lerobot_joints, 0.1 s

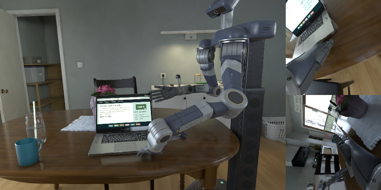R joints -47 -25 14 118 18 -3 102, 396 14 1034, 33 91 25, 92 -25 -31, 30, tips 56 104 75, 27 144 96, 5 154 100, -18 146 96, -40 123 85. L joints 62 51 -67 42 83 -80 -105, 462 414 754, 1 5 -100, -26 96 4, 34, tips 55 -104 75, 26 -142 99, 4 -163 88, -17 -145 98, -40 -123 85. Torso joints 610. Camera 476 1102 1198, 4 -98 -18, -100 -4 -3
{"right_j1.pos": -47.3, "right_j2.pos": -25.3, "right_j3.pos": 14.2, "right_j4.pos": 118.1, "right_j5.pos": 17.9, "right_j6.pos": -3.1, "right_j7.pos": 101.7, "right_grip.pos": 31, "right_thumb_x.pos": 55.7, "right_thumb_y.pos": 103.9, "right_thumb_z.pos": 74.5, "right_index_x.pos": 27.1, "right_index_y.pos": 143.7, "right_index_z.pos": 96.5, "right_middle_x.pos": 5.5, "right_middle_y.pos": 154.3, "right_middle_z.pos": 99.7, "right_ring_x.pos": -17.6, "right_ring_y.pos": 146.1, "right_ring_z.pos": 96.4, "right_little_x.pos": -40.1, "right_little_y.pos": 122.6, "right_little_z.pos": 85.3, "left_j1.pos": 62.3, "left_j2.pos": 50.6, "left_j3.pos": -67.4, "left_j4.pos": 42.2, "left_j5.pos": 82.7, "left_j6.pos": -79.9, "left_j7.pos": -105.5, "left_grip.pos": 35, "left_thumb_x.pos": 55.4, "left_thumb_y.pos": -103.6, "left_thumb_z.pos": 74.7, "left_index_x.pos": 26.4, "left_index_y.pos": -142.3, "left_index_z.pos": 98.6, "left_middle_x.pos": 3.9, "left_middle_y.pos": -163.0, "left_middle_z.pos": 88.0, "left_ring_x.pos": -17.1, "left_ring_y.pos": -144.9, "left_ring_z.pos": 98.0, "left_little_x.pos": -39.9, "left_little_y.pos": -123.3, "left_little_z.pos": 84.8, "t1.pos": 610.3}

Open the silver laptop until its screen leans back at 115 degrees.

{"right_j1.pos": -52.9, "right_j2.pos": -28.1, "right_j3.pos": 20.4, "right_j4.pos": 116.5, "right_j5.pos": 21.7, "right_j6.pos": 2.0, "right_j7.pos": 104.4, "right_grip.pos": 35, "right_thumb_x.pos": 55.4, "right_thumb_y.pos": 103.9, "right_thumb_z.pos": 74.7, "right_index_x.pos": 26.9, "right_index_y.pos": 143.0, "right_index_z.pos": 95.7, "right_middle_x.pos": 8.1, "right_middle_y.pos": 160.5, "right_middle_z.pos": 91.4, "right_ring_x.pos": -17.5, "right_ring_y.pos": 146.0, "right_ring_z.pos": 96.2, "right_little_x.pos": -40.2, "right_little_y.pos": 122.6, "right_little_z.pos": 85.3, "left_j1.pos": 61.3, "left_j2.pos": 50.4, "left_j3.pos": -71.0, "left_j4.pos": 43.8, "left_j5.pos": 77.2, "left_j6.pos": -77.2, "left_j7.pos": -101.6, "left_grip.pos": 20, "left_thumb_x.pos": 55.5, "left_thumb_y.pos": -103.6, "left_thumb_z.pos": 74.6, "left_index_x.pos": 27.4, "left_index_y.pos": -142.3, "left_index_z.pos": 97.6, "left_middle_x.pos": 9.4, "left_middle_y.pos": -130.6, "left_middle_z.pos": 120.0, "left_ring_x.pos": -17.0, "left_ring_y.pos": -143.3, "left_ring_z.pos": 99.2, "left_little_x.pos": -40.0, "left_little_y.pos": -123.3, "left_little_z.pos": 84.7, "t1.pos": 609.3}
